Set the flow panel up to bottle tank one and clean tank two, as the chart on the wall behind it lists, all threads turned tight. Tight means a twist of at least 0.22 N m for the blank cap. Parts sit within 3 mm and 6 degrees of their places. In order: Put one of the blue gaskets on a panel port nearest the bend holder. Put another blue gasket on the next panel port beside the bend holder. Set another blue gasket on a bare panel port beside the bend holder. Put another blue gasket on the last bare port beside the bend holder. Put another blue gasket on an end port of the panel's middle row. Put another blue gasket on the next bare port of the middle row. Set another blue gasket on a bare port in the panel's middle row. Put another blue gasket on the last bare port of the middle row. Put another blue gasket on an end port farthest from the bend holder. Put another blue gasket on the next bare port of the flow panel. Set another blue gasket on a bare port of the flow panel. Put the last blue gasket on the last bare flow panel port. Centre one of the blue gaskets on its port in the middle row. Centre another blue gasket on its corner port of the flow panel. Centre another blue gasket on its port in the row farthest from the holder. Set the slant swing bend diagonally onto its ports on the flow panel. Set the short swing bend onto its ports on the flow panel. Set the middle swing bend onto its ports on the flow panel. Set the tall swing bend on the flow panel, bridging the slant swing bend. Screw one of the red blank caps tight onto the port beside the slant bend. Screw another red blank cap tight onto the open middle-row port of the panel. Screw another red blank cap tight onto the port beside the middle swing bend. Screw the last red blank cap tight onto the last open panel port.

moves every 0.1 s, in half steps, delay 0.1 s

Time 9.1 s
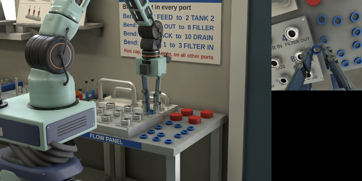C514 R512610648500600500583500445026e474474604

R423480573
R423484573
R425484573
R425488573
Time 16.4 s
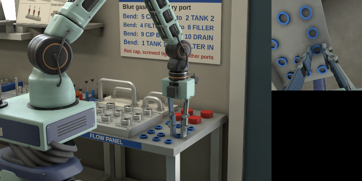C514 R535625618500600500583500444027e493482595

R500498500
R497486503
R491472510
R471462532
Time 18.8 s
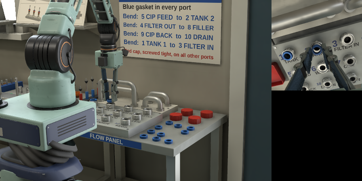C514 R474611690500600500583500444027e458482626

hold
R500502500
R500504500
R500506500
R500506500
R500508500
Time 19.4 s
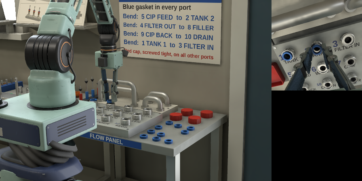C514 R474612690500600500583500444027e458483626

R500508500
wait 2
R501502498
R501498498
hold
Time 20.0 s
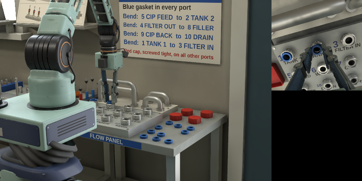C514 R474612690500600500583500444027e458483627

hold
R500504500
R500508500
hold
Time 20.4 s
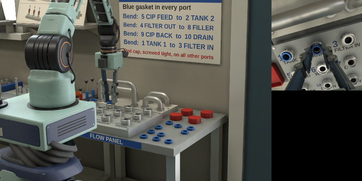C514 R474612690500600500583500444027e458483627

R500508500
hold
R500506500
hold
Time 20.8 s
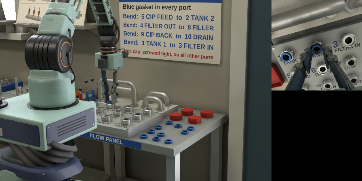C514 R474613690500600500583500444027e458483627

R500502500
R499498502
hold
hold
R500504500
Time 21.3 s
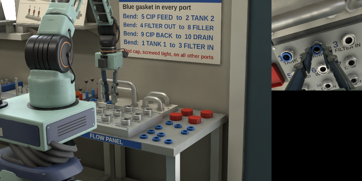C514 R474612690500600500583500444027e458483627

R500506500
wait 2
R500502500
R502498501
hold
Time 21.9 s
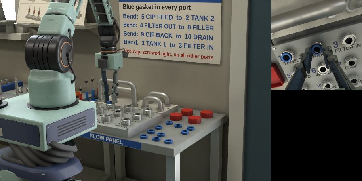C514 R474613690500600500583500444027e458483627

hold
R500504500
R500506500
hold
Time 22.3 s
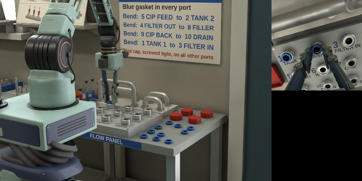C514 R474613690500600500583500444027e458483627

hold
R500502500500500500510
R500502500500500500509
R500502500
